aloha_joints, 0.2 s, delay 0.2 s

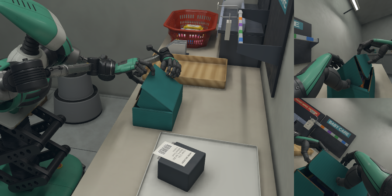R joints 145 28 -113 118 21 -66 107, 631 42 942, 71 18 -68, 66 17 73, 47, tips 15 16 124, 23 78 126, 6 78 125, -10 41 66, -21 39 60. L joints 72 26 -11 66 113 -75 -34, 686 152 898, -6 -88 -48, -58 42 -70, 51, tips 17 -15 124, 20 -80 125, 4 -82 125, -12 -84 122, -27 -86 110. Torso joints 70. Base. Camera 916 -1106 1521, -21 84 -50, 97 24 0
[1.256, 0.461, -0.188, 1.146, 1.979, -1.301, -0.600, 0.53, 0.017, -0.015, 0.124, 0.020, -0.080, 0.125, 0.004, -0.082, 0.125, -0.012, -0.084, 0.122, -0.027, -0.086, 0.110, 2.528, 0.485, -1.973, 2.068, 0.371, -1.149, 1.872, 0.49, 0.015, 0.016, 0.124, 0.023, 0.078, 0.126, 0.006, 0.078, 0.125, -0.010, 0.041, 0.066, -0.021, 0.039, 0.060, 0.070, 0.000, 0.000, 0.000]

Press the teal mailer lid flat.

[1.249, 0.457, -0.187, 1.144, 1.977, -1.300, -0.610, 0.73, 0.009, 0.004, 0.123, 0.020, -0.082, 0.125, 0.004, -0.083, 0.125, -0.012, -0.084, 0.122, -0.027, -0.086, 0.110, 2.477, 0.474, -1.995, 2.094, 0.336, -1.181, 1.902, 0.50, 0.015, 0.015, 0.125, 0.023, 0.078, 0.126, 0.006, 0.077, 0.125, -0.010, 0.041, 0.065, -0.021, 0.039, 0.060, 0.069, 0.000, 0.000, 0.000]
